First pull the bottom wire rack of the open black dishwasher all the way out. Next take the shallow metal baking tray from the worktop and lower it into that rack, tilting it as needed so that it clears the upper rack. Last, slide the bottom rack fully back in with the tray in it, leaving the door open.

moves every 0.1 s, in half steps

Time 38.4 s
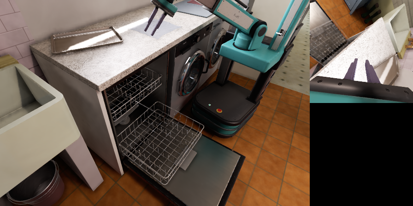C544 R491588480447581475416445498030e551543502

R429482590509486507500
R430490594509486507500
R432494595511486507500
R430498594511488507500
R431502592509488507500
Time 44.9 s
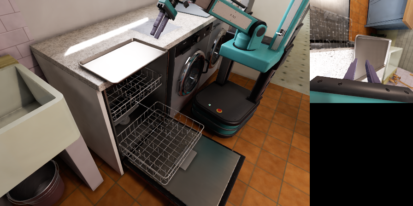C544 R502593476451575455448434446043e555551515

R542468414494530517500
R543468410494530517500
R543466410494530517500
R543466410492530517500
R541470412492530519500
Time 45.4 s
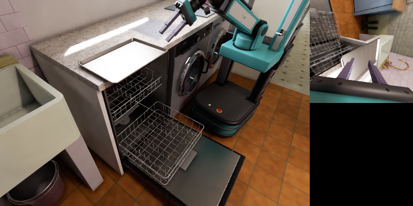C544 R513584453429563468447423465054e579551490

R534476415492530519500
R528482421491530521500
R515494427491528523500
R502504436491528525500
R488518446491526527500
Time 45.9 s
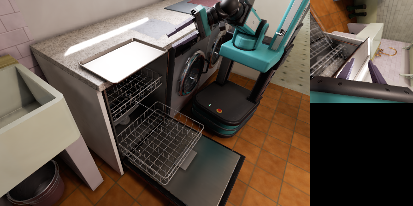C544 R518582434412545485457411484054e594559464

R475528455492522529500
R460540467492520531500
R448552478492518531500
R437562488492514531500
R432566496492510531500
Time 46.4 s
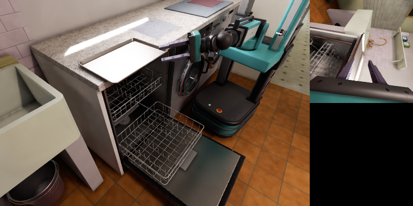C544 R506595427402518498482402496054e591583449

R433566504495508528500
R441558507495506524500
R455542507496502516500
R473526505499500510500
R487510505
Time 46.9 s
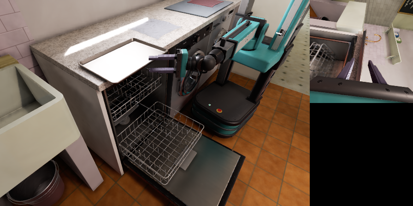C544 R494607428400501500499400500054e581605446

hold
hold
hold
R486500498
R472500499498502500500
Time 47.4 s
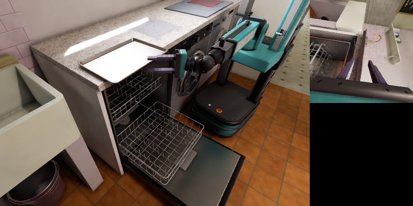C544 R492607428400502500498400500054e580605446

R452502498
R444502497
R448502498
R462500498500500500460
R476500501500500500460
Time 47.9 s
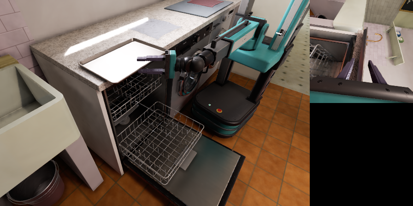C544 R480607427400502501498400500054e568605444

R488500501500500500460
R496500500
R500500500500500500464
hold
hold
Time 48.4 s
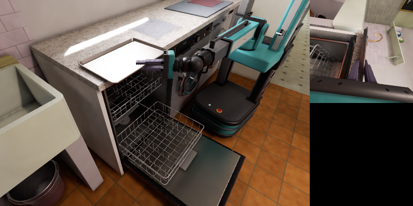C544 R479608427400502501498400501018e567606444

hold
hold
hold
hold
hold
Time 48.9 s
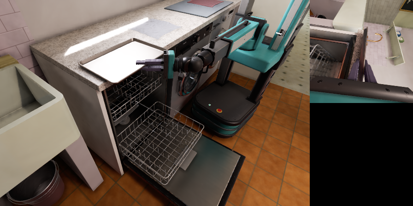C544 R479607427400502501498400501018e567606444

hold
R500496500
hold
hold
R500498500502500500500
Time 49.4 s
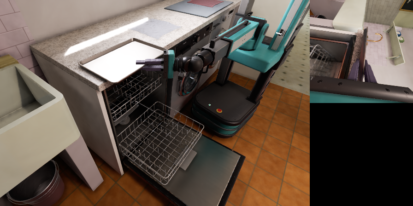C544 R479607427400502501498400501018e567605444

hold
hold
R504484498
R511470493
R530450481500500498500
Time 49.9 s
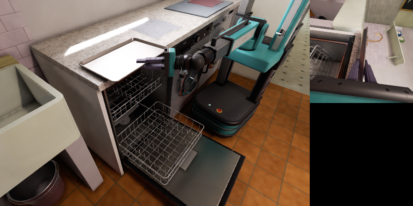C544 R481604426400504501496400502018e568602443

R550436472498500498500
R571432462495500495500
R586442456491498493500
R592448451489498491500
R594450451491498491500
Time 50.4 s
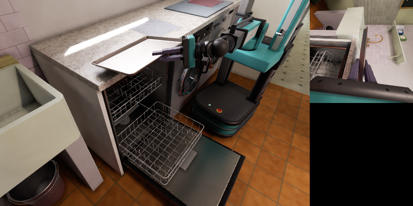C544 R501590416401516501484402511018e583584436

R595452449491498491500
R594456451487498490500
R590468456484498486500
R585484466482498480500
R569508480479498477500
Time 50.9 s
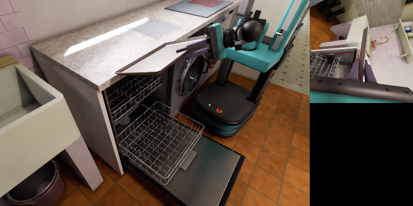C544 R525583405406535497466410526018e602567429

R549530494477500477500
R527552509477500475500
R512566520479500473500
R503574527479500473500
R501580528481502476500
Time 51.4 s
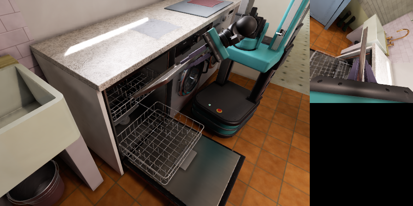C544 R531600408419557485443430544018e601566438

R499586528479502475500
R496592530479502473500
R492600529479502473500
R491606529481502474500
R489610527483502476500
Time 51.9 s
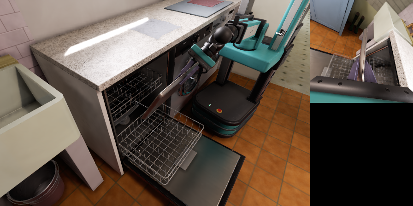C544 R529627415436571472429458557018e591579452

R489610527484500478500
R487610523488500482500
R484608520490502485500
R482608518492502485500
R484608518492500485500
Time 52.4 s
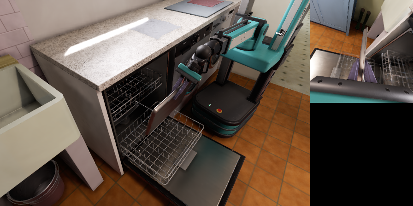C544 R524656420448576462424478561018e581600463

R484610518493500487500
R484610518493502489500
R486610514495502491500
R488608515497500492500
R491602511
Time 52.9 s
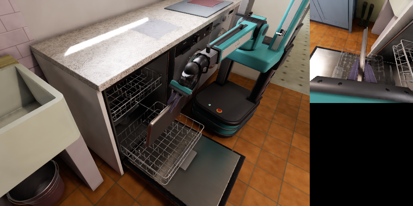C544 R520686424454578457422488562018e572624469

R491590511500500496500
R495566507
R499540506
R500514502
R502502502
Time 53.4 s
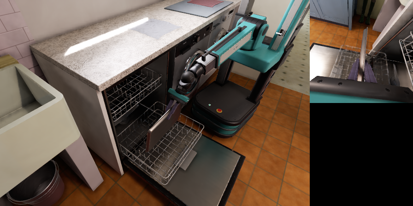C544 R519700425455578457422489562018e570637469

hold
hold
hold
R500506500
R498518502
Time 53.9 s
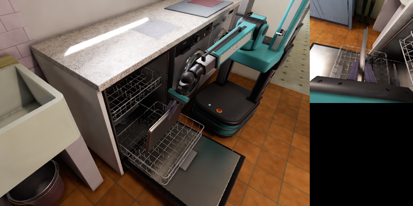C544 R519701425455578457422489562018e570638469

R498530504
R498536504
R498542504
R496542504
R497544506
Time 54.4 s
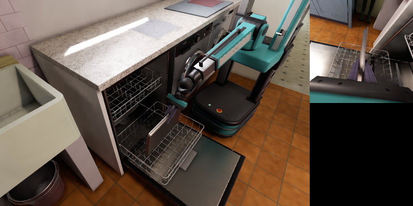C544 R518712426455578457422489562018e568647470

R497546506
R497550506
R495554505
R497554506
R498548504
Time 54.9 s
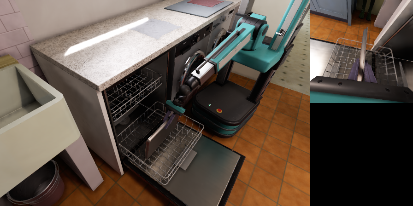C544 R517727427455578457422489562018e567659470

R500536504500500498500
R498522504
R500514504
R500510502
hold
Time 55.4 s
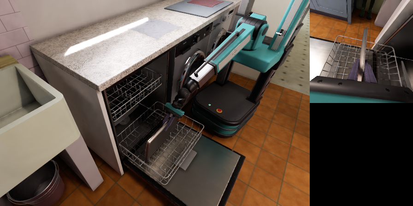C544 R516732427455578457422489562018e566665470

hold
hold
hold
R500504498500500498536
hold
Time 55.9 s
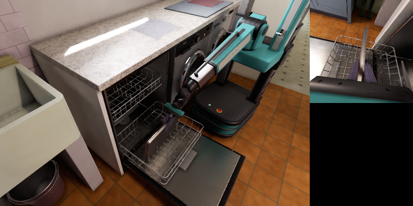C544 R516732427455578457422489562018e566665470

R500504500
hold
hold
hold
R502494502
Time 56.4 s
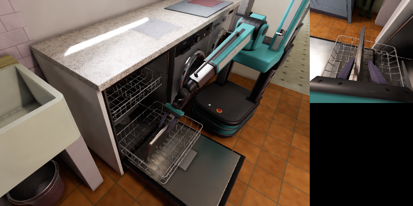C544 R516732427455579457422490562054e565666470

R509484507
R520468516
R531444524
R540422519
R543408497500498500500
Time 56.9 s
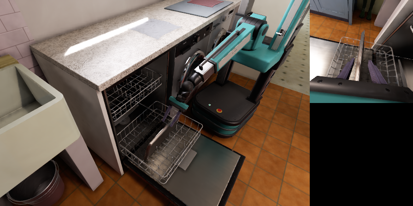C544 R523719431455579457422490562054e572655474

R542408473500496498500
R538420454502494498500
R537448444504496498500
R543492441508498501500
R549536445512500503500
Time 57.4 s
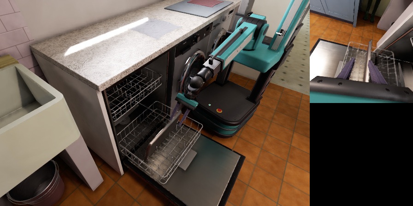C544 R534707419457581460420487559054e581641465

R552568452513502506500
R553588458513504506500
R550598466515504506500
R548600469515504506500
R546602471516504504500
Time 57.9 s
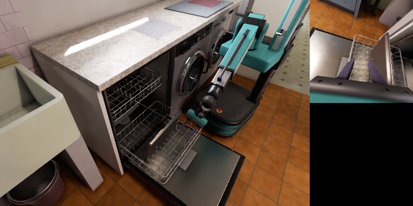C544 R548730410451582472424474559054e594659448

R545602473514504504500
R545602475514504504500
R539598476513504506500
R525592477512504503500
R508582481508502503500
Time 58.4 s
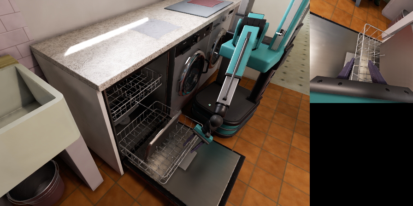C544 R557756404446582484427464558054e604682434

R491568487504500500500
R483552490502500500500
R481538494
R487524494500500498462
R492514497
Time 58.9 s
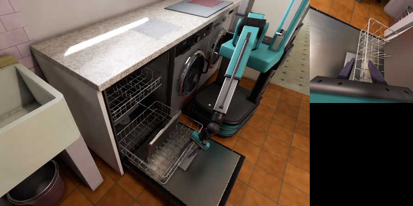C544 R553767401446583485427463558054e601694429

R496506500500500500500
hold
hold
hold
hold
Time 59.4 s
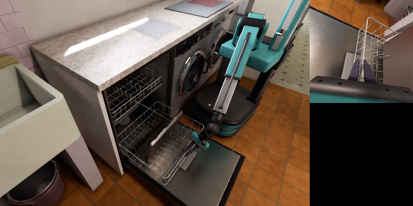C544 R553767401446583485428463558016e601694429

hold
hold
hold
hold
R489500507
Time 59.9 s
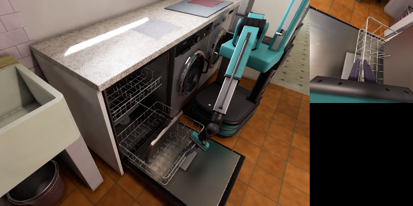C544 R553767401446583485428463558016e601695429

R478500518502500500500
R458500535504500502500
R440500549504500504500
R424500563504500504500
R417500569504500504500
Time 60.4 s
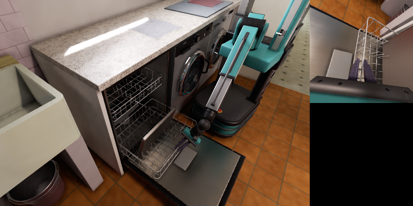C544 R538767413444582487428460557016e591695437

R413498572505500507500
R413498572505500507500
R415498572505500507500
R415498570
R415500570504502504500
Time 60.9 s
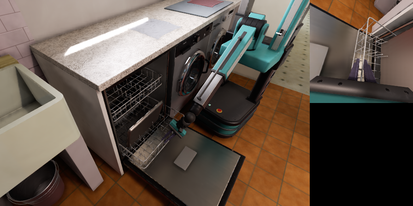C544 R516767431440580489430455555016e574696451

R413500572505502507500
R415498570505500507500
R415498570505500505500
R415498570505500505500
R415498572505500507500
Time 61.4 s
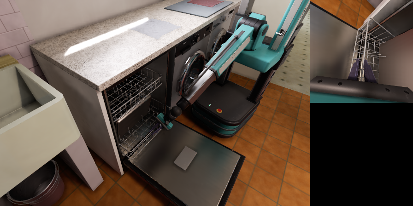C544 R493767449437577492432450553017e555698464

R415498572505500507500
R417498571505502507500
R426500564
R437500553504500504500
R457500539504500502500
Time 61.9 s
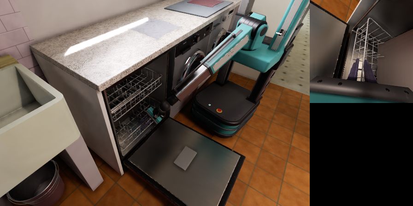C544 R473767465433574494434445552018e539700477

R473500525504502502500
R484500516
R489500511
R489500511
hold
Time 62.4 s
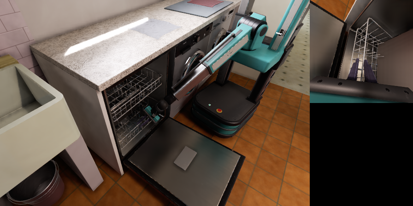C544 R471767466434575494434446552019e535700479

R491500511504502502507
hold
hold
hold
hold
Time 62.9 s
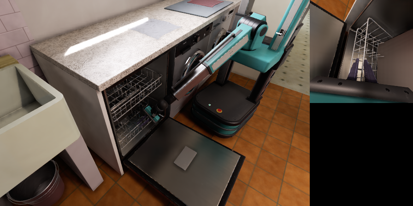C544 R471767466434575494434446552019e535700479

hold
R491500511504500502534
hold
hold
hold
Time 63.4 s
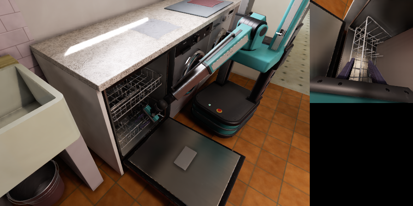C544 R469767468433574495435445552053e534701480

R504494496
R512488497
R526472499
R542456499
R557442493
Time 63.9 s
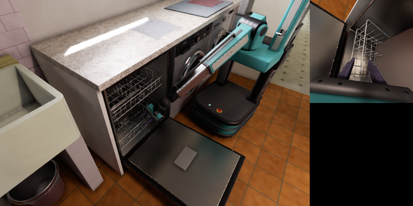C544 R476760468433574495435444552053e540696480

R567438482
R572438468500500500540
R574444454500500500540
R569452448500500500540
R562460451500502500540
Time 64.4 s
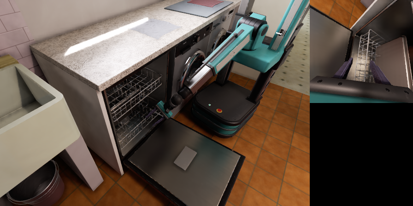C544 R493747459433574495435444552067e558681474

R549468460500500500540
R534478472500500500539
R516488484
hold
R500500498
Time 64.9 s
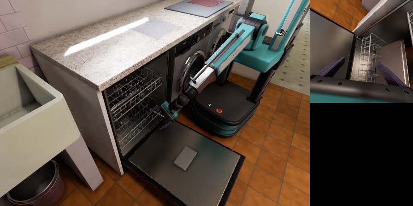C544 R501741453433574496435444552128e565677468

hold
hold
hold
hold
hold
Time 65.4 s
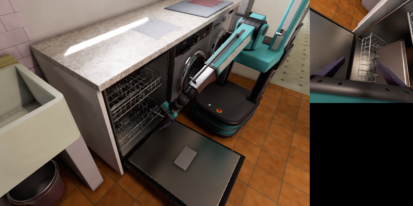C544 R501742453433574496435444552128e565677468

hold
hold
hold
hold
hold
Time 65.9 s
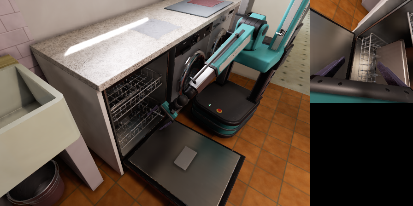C544 R501742453433574496435444552128e565677468

hold
hold
hold
hold
hold
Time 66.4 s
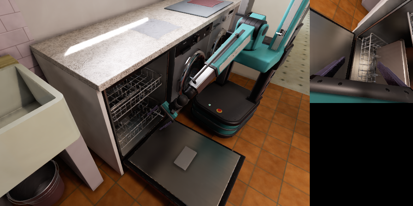C544 R501742453433574496435444552128e565677468

hold
hold
hold
hold
hold
